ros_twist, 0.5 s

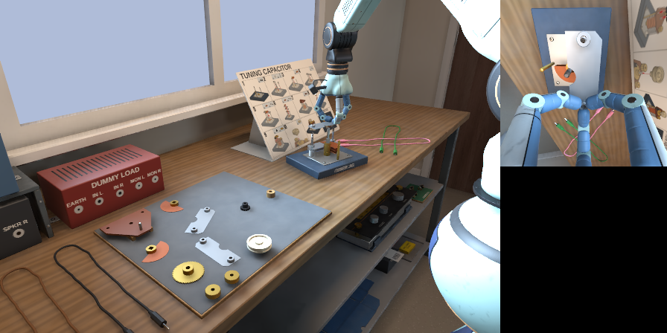R 476 -270 920, 0 0 -100, 71 -70 0, 9, tips 0 -12 131, 11 6 131, -11 7 132. Base. Camera -57 641 1234, 64 -65 -40, -72 -69 -3

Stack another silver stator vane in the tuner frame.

twist: {linear: {x: 0.000, y: 0.003, z: -0.012}, angular: {x: 0.00, y: 0.00, z: 0.00}}
gripper: {position: 0.000}
thumb: {thumb_x: 0.000, thumb_y: 0.000, thumb_z: 0.000}
index: {index_x: 0.000, index_y: 0.000, index_z: 0.000}
middle: {middle_x: 0.001, middle_y: -0.002, middle_z: -0.002}
cmd_vel: {linear: {x: 0.000, y: 0.000}, angular: {z: 0.000}}
